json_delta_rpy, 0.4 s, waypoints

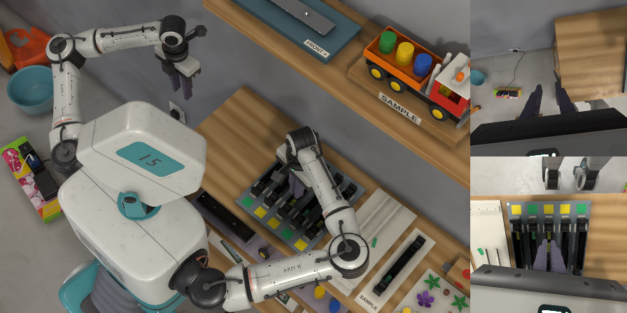R 447 -150 74, 1 -1 -100, 13 99 -1, 8. L 438 281 132, 0 0 -100, 3 -100 0, 35. Base. Camera -254 -656 1734, 35 37 -86, 70 -71 -2

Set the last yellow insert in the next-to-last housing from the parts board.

{"right": {"position": {"x": -25.1, "y": 48.7, "z": -20.3}, "rotation": {"roll": 0.4, "pitch": 0.3, "yaw": 8.9}, "grip": 0.04}, "left": {"position": {"x": -0.1, "y": -0.4, "z": -0.1}, "rotation": {"roll": -0.2, "pitch": 0.1, "yaw": 0.1}}, "base": {"forward": -0.1, "left": -0.2, "turn_left": 0.0}}
